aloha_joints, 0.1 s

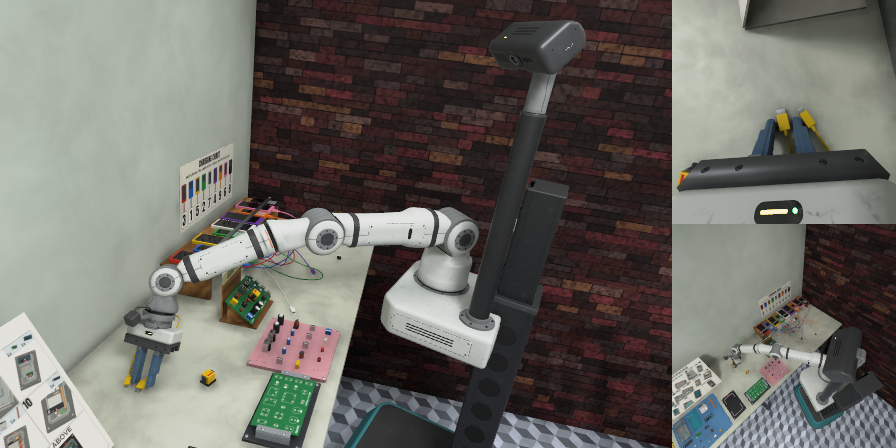R joints -50 82 30 25 55 -66, 526 675 815, -10 42 -90, 97 24 0, 25. Torso joints 532. Base. Camera -156 1207 1549, 40 -84 -37, -87 -47 12
[-0.872, 1.429, 0.528, 0.439, 0.954, -1.154, 0.23, 0.532, 0.000, 0.000, 0.000]

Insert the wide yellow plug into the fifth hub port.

[-0.872, 1.434, 0.522, 0.440, 0.954, -1.154, 0.00, 0.532, 0.000, 0.000, 0.000]
